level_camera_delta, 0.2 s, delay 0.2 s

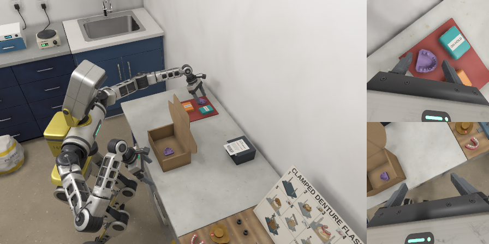R -155 1037 806, 53 85 8, 15 0 -99, 110. L 102 1197 1521, 44 87 -22, -46 0 -89, 75. Base. Camera 1242, -1 68 73, 100 1 0

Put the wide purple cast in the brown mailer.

R500500500 L501522500500500499500 B500500500
